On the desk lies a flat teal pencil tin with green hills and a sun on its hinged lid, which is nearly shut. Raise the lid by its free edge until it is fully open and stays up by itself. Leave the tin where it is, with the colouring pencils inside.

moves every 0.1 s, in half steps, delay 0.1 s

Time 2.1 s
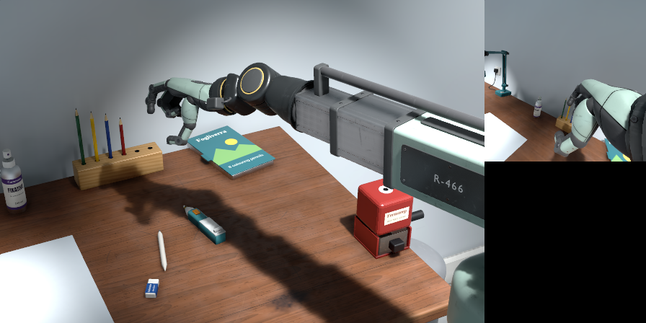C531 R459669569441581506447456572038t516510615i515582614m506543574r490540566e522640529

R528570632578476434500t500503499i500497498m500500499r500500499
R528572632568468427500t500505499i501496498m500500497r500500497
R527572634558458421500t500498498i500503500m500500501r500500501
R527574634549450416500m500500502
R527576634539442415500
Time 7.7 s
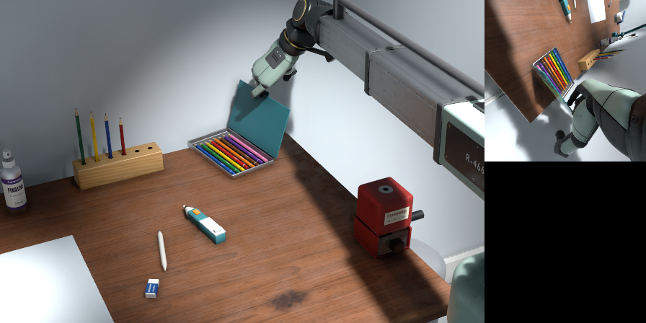C531 R513697666501575567417537459037t516511613i515583614m506544574r490540566e541645622

hold
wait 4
R498494496
hold
hold
hold
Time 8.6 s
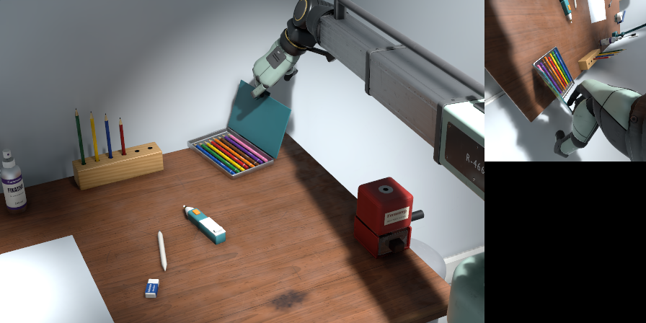C531 R513697667501574567417538459037t516511613i515583614m506544574r490540566e541645622

R498496496
R492492494t500496505i500503505
R486484489t500494510i500507511
R478468482t497492510i500506510
R472452474t499491506i500510505
R467432465t503490503i500510502
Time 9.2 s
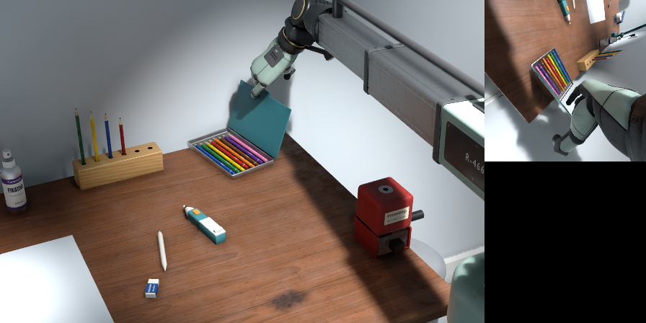C531 R512695665501574567417538459047t515504622i515590624m506544574r490540566e540643621

R462420455t504490501i500511500
R463412444t502491499i500508498
R464410434t498493498
R469414428i500503499
R475426427
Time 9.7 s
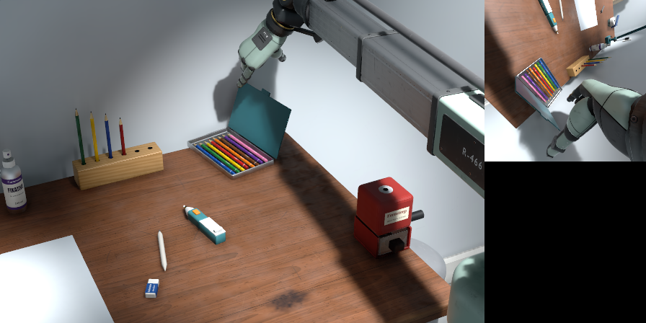C531 R505681657501574567417538459068t517490624i515602625m506544574r490540566e534631613

R481440438
R484458450
R490472468
hold
hold
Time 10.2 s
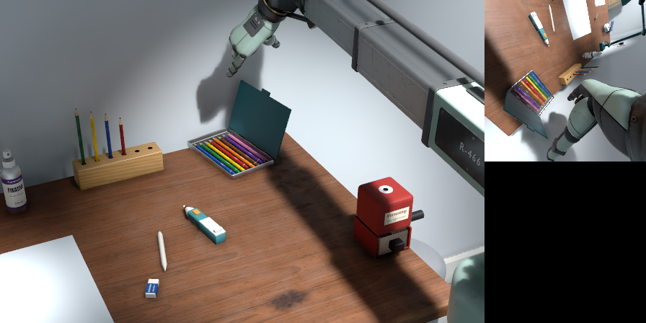C531 R502671646501574567417538459072t515488623i515605624m506544574r490540566e531621602

hold
R500498497
hold
hold
hold
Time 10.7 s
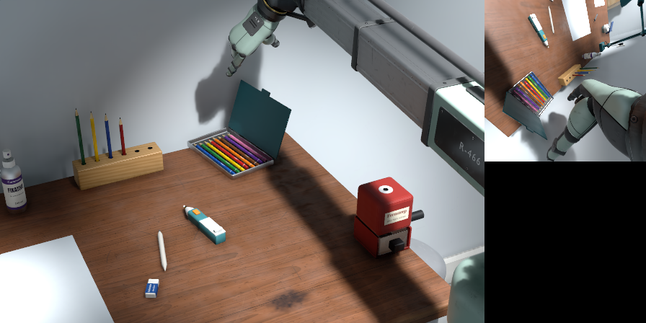C531 R501670645501574567417538459072t515488623i515605624m506544574r490540566e531621601

hold
hold
hold
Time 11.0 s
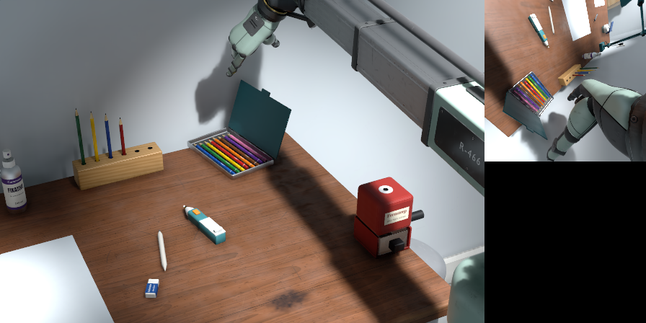C531 R501670645501574567417538459072t515488623i515605624m506544574r490540566e531621601

hold
hold
hold
hold
hold
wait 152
done
